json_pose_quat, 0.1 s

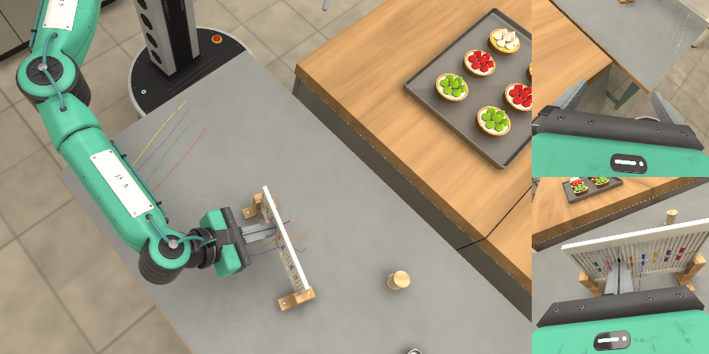R 787 -433 99, 35 82 -45, 92 -40 -1, 1. L 451 26 135, 39 -65 -65, -84 -55 4, 110. Camera 883 -610 828, -22 32 -92, 71 70 7
{"right": {"position": [0.787, -0.433, 0.099], "rotation": [0.291, -0.712, -0.465, -0.439], "gripper": 0.001}, "left": {"position": [0.451, 0.026, 0.135], "rotation": [0.214, 0.804, -0.426, 0.356], "gripper": 0.110}}

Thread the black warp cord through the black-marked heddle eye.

{"right": {"position": [0.786, -0.433, 0.100], "gripper": 0.009}, "left": {"rotation": [0.214, 0.803, -0.426, 0.357]}}
